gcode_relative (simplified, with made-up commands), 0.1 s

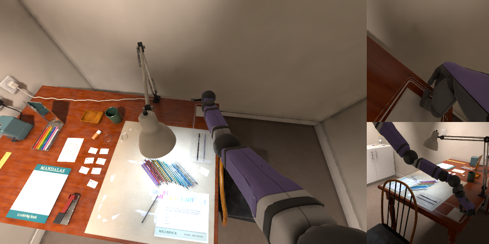R 153 -652 15, -3 4 -100, 2 -100 -4, 1, tips 18 33 104, 18 62 105, 6 36 87, -9 31 78, -18 32 70. Base. Camera 209 -63 826, 7 -46 -89, -99 -14 0

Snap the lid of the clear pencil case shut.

G91 G1 X1.1 Y-0.7 Z-1.0 A0.0 B0.0 C0.0 S4.4
M100 (thumb) 0.0 -1.0 0.0
M100 (index) -1.0 2.0 0.0
